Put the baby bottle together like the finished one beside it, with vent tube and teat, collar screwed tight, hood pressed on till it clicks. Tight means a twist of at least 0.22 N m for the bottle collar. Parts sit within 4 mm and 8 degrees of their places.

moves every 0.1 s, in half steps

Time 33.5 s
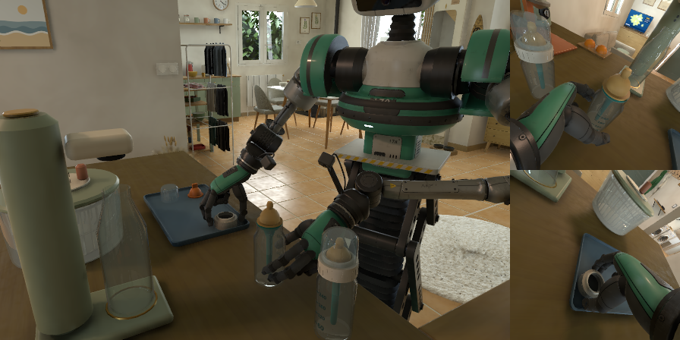C519 R481600454500600500402500479062t515509625i524586625m506585625r490540566l479539560e505573543 L509593398424562520522496597079t515501624i524407626m506406625r490460566l479461559e634553401

R500500500t500499500
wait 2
Rt500502500i500497500m500497500
Rt500504500i500495500m500495500
Rt500504500i500495500m500495500
Rt500504500i500495500m500495500
Rt500499500i500495500m500495500
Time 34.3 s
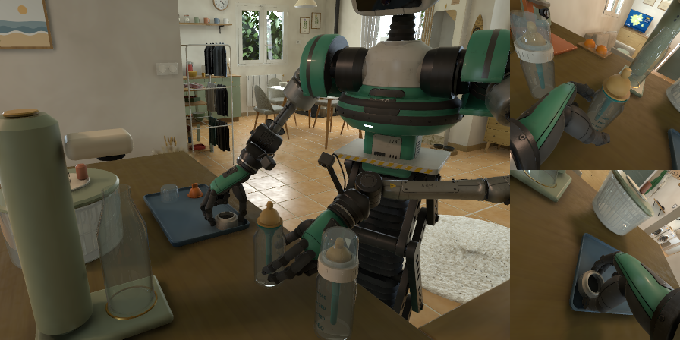C519 R481600454500600500402500479055t515511625i524581625m506580625r490540566l479539560e505573543 L509594398424562520522496597079t515501624i524407626m506406625r490460566l479461559e634553401

Rt500505500i500498500m500498500
Rt501517498i499495499m500495498r500500497l500500498
Rt502528496i499491499m500491498
Rt502527495i499488498m500489497r500500497l501500497
R500492500t502527495i499485498m500486497r500500497
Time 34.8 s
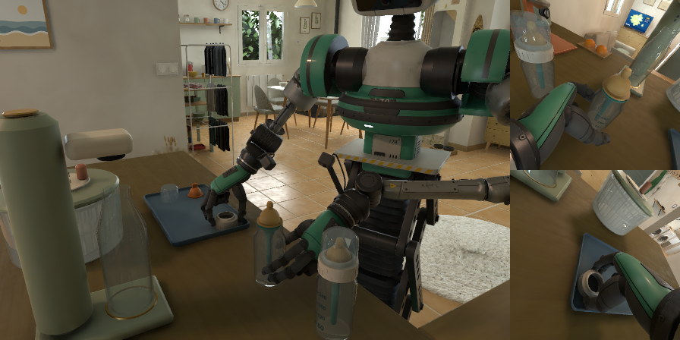C519 R481600454500600500402500479051t515513624i524580625m506580625r490540563l479539557e505573543 L509594398424562520522496597079t515501624i524407626m506406625r490460566l479461559e634553401

R501480498500496500500t501526495r500500497l501501497
R503458497500486500500r500500497
R504438493500474500500r500500497l500500498
R506428484500458500500t502527495l500500498
R512430474500444500500r500501497l500500498e463470500
